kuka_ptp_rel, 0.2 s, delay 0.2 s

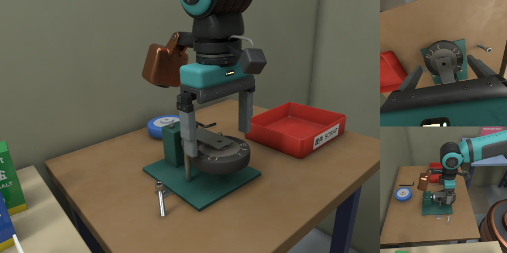R joints 0 5 101 0 74 -1, 700 -1 95, 0 0 -100, -1 100 0, 110. Camera 382 297 296, 74 -55 -39, -62 -78 -6

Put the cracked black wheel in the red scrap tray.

PTP_REL {A1 0.00, A2 0.18, A3 0.70, A4 0.00, A5 -0.88, A6 0.00}
